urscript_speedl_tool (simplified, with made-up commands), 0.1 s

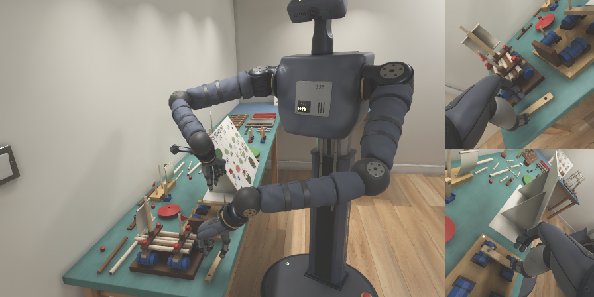R -73 485 991, 3 100 0, 24 0 97, 22, tips 15 28 125, 24 65 125, 7 65 125, -10 40 66, -21 39 60. L -64 562 710, -5 100 2, 91 5 -41, 30, tips 15 -24 125, 23 -68 125, 6 -68 126, -10 -41 64, -22 -39 58. Base. Camera 620, -2 33 94, 100 7 0

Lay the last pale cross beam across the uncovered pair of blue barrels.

right: speedl(in_tool([0.000, 0.000, 0.000, 0.00, 0.00, 0.00]), a=5)
right: rq_move(199)
right: set_thumb([0.000, 0.000, 0.000])
right: set_index([0.000, 0.000, 0.000])
right: set_middle([0.000, 0.000, 0.000])
right: set_ring([0.000, 0.000, 0.000])
right: set_little([0.000, 0.000, 0.000])
left: speedl(in_tool([0.000, 0.000, -0.015, -0.14, -0.02, 0.01]), a=5)
left: rq_move(179)
left: set_thumb([0.000, 0.000, 0.000])
left: set_index([0.000, 0.000, 0.000])
left: set_middle([0.000, 0.000, 0.000])
left: set_ring([0.000, 0.000, 0.000])
left: set_little([0.010, 0.000, 0.002])
set_base([0.000, 0.000, 0.00])
